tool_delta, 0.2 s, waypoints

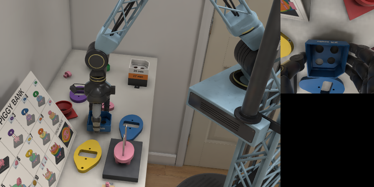R -111 823 1024, 0 100 0, -2 0 100, 86, tips 0 -57 176, 30 53 178, 0 53 178, -30 53 178. Camera 866, 4 56 83, 100 -7 0

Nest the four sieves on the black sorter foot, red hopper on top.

R490521469500500501485t500523498i500486499m500486499r500486499
